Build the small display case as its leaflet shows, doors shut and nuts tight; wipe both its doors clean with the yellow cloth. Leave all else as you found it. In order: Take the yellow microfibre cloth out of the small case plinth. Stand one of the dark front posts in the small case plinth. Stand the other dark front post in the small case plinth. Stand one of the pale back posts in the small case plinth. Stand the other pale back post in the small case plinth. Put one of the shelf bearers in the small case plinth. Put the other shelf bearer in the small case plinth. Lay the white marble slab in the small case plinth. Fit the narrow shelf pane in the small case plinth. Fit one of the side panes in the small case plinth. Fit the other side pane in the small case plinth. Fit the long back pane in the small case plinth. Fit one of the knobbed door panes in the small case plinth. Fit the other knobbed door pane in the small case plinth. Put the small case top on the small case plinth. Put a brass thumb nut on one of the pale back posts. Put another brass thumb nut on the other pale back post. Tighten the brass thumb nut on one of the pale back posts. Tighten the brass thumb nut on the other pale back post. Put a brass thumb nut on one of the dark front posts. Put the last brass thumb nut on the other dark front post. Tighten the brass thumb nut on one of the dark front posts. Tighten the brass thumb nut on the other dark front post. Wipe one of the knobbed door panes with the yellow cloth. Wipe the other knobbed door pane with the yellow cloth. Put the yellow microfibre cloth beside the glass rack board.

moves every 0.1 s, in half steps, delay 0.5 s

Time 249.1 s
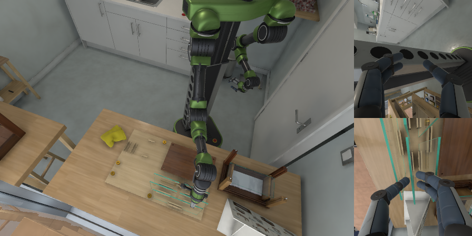C557 R540751294500600502533498594013t500484645i512514647m488515647e544710395 L631768516452550572545585472041t500530646i512471646m488471647e633707564

Rt500505500i500495500m500494500
Rt500505500i500495500m500494500
Rt500505500i500495500m500494500
Rt500504498i500496498m500496498
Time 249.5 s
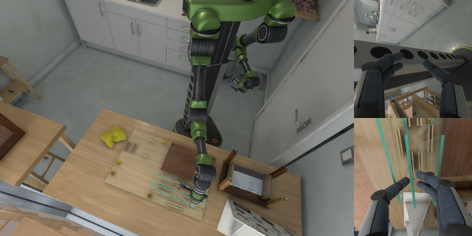C557 R540753294500600502533498594013t500484645i512514647m488515647e544711395 L631768516452550572545585472041t500530646i512471646m488471647e633707564

Rt500514492i500489494m500488493
Rt500523485i500482490m500481489
Rt500526484i500480489m500479488
Rm500479489
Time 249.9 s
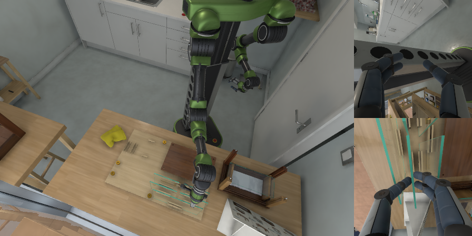C557 R540753294500600502533498594002t500490646i512509647m488508647e544711395 L631768516452550572545585472041t500530646i512471646m488471647e633707564

Rt500524486
hold
hold
hold
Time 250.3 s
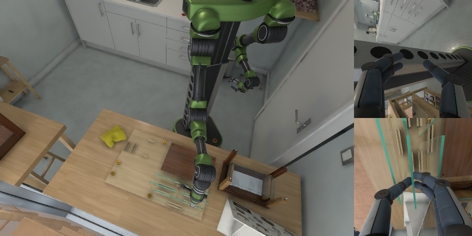C557 R540753294500600502533498594000t500492644i512507646m488507646e544711395 L631768516452550572545585472041t500530646i512471646m488471647e633707564

hold
R500494502
R500492502
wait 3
R500488502506500498500
R500476500514500494500
R500452500514500494500
R500430500
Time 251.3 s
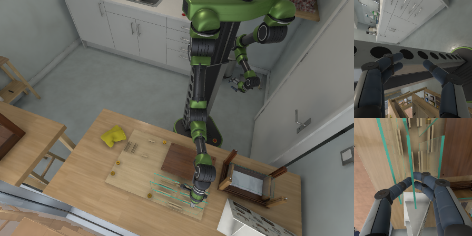C557 R540753294500600502533498594000t500492644i512507646m488507646e544711395 L631768516452550572545585472041t500530646i512471646m488471647e633707564

R500410502
R500400504
R502398504
R502398504
R502398504
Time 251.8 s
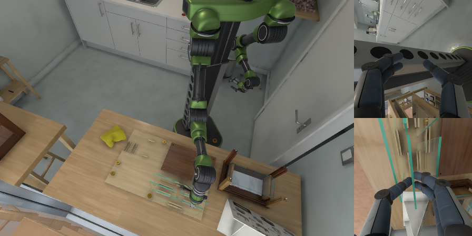C557 R540750294502600507533493594000t500492644i512507646m488507646e544708392 L631768516452550572545585472041t500530646i512471646m488471647e633707564

R502400504
R500398504
R502400502
R512404502498500498500
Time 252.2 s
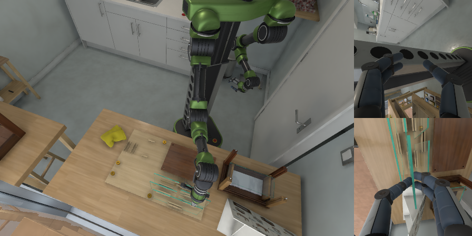C557 R540736294503600508533491594000t500492644i512507646m488507646e544704389 L631768516452550572545585472041t500530646i512471646m488471647e633707564

R526410499498502494500
R548420497496504488500
R568430493494506482500
R590440496493510474500
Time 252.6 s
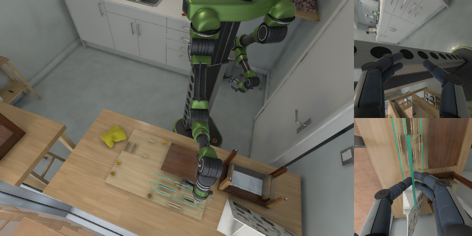C557 R540720294503600508533491594000t500492644i512507646m488507646e544699385 L631768516452550572545585472041t500530646i512471646m488471647e633707564

R608446498495514466500
R628454505499520458500
R644462513505526452500
R658472521511532446500
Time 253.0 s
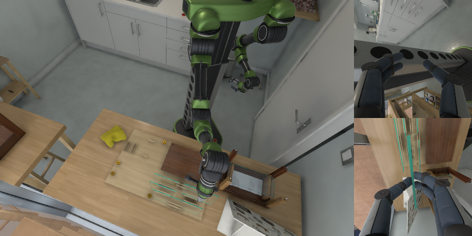C557 R544706294506600507533491594000t500492644i512507646m488507646e545693380 L631768516452550572545584472041t500530646i512471646m488471647e633707564

R661478527517538442500
R659484529525544443500
R655490533531546445500
R645492533535548449500t500523487m500478488
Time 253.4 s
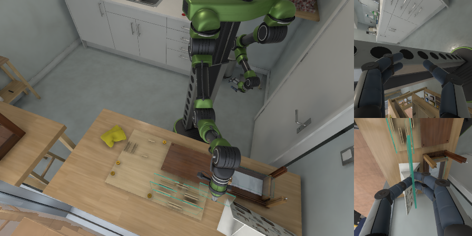C557 R560697293523597503538488592000t500492644i512507646m488507646e549689378 L631768516452550572545585472041t500530646i512471646m488471647e633707564

R633494533537546455500
R611494530533540463500
R585494526529534471500
R554496517
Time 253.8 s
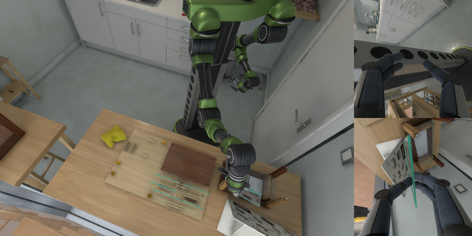C557 R586694297551586504549467581000t500492644i512507646m488507646e556689379 L631768516452550572545585472041t500530646i512471646m488471647e633707564

R526496511510512490500
hold
hold
hold
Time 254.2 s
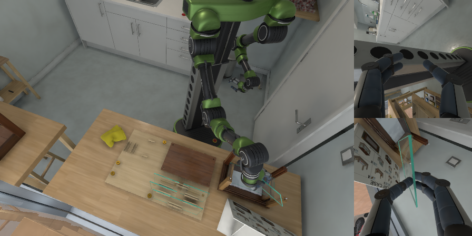C557 R609693302572569503555440558000t500493644i512507646m488507647e562690381 L631768516452550572545585472041t500530646i512471646m488471647e633707564

Rt500522488i500479489m500477487
hold
hold
hold
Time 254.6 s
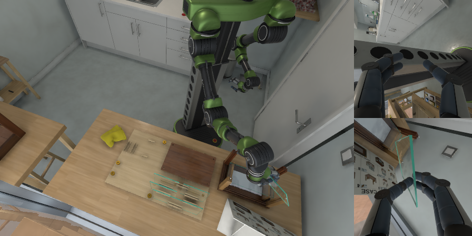C557 R616692304577563501556432547000t500493644i512507646m488507647e564691382 L631768516451550572545585472041t500530646i512471646m488471647e633707564

R498498504
hold
hold
hold
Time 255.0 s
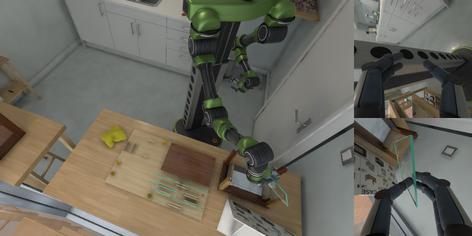C557 R616693304577563501556431547000t500493644i512507646m488507647e564691382 L631768516451550572545585472041t500530646i512471646m488471647e633707564

hold
B501499494
B502497483
B504495469
Rt500521488m500476486 B505493458
B506492447
B507490439
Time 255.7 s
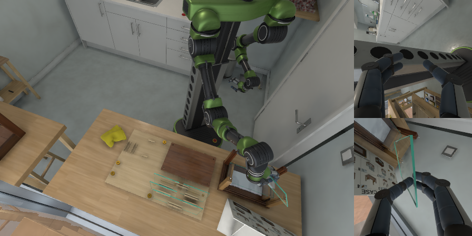C557 R616693304577563501556431547000t500493644i512507646m488507647e564691382 L631768516452550572545585472041t500530646i512471646m488471647e633707564

R496496502498500498500 B509489431
B509487426
B509487422
B509487421
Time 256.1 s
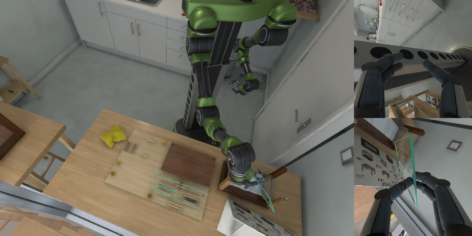C557 R596693300577564493560431541000t500493644i512507646m488507647e553691382 L632769510459550576542585467041t500530646i512471646m488471647e637707558

B509487422
B509488426
B508489432
Rt500520490i500478488 B507490439
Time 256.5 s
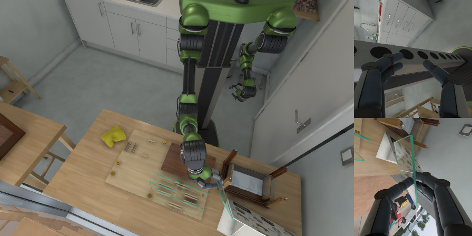C557 R551693297574563477567431528000t500493643i512508646m488507647e528691387 L629769495475550583534585459041t500530646i512471646m488471647e645707543

B506491447
B505493458
B504495470
B502497483
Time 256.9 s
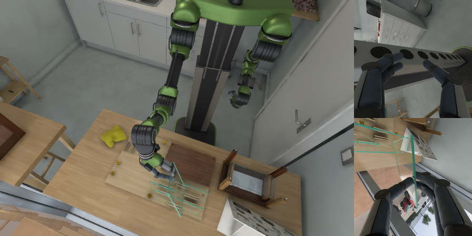C557 R502693305567563461571431513000t500493643i512508646m488507647e500691398 L624768481495550586525585453041t500530646i512471646m488471647e650707523

R506496502
hold
hold
hold
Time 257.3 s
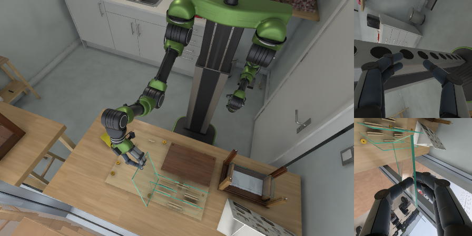C557 R473693317561563452573431502000t500493644i512508646m488507647e483691410 L618768473507550586518585449041t500530646i512471646m488471647e650707510

hold
hold
R518498492500510492500m500475485
R540496479502520482500
